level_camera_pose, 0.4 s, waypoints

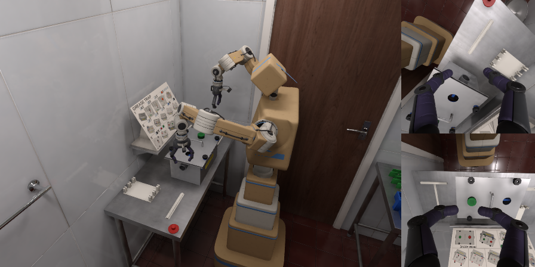R 103 742 1436, 0 100 0, -39 0 -92, 33, tips 0 -25 130, 0 24 130. L -95 880 1074, 0 100 0, -97 0 -25, 58, tips 0 37 146, 0 -37 147. Base. Camera 1173, 0 55 84, 100 0 0
R526685609500600500461500408033t500500500i500500500 L476720518500600500403500475058t500500500i500500500 B500500500

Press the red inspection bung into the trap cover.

R526685609501600500461500408032 L473734504500600500403500475017t500483498i500520496 B500500501
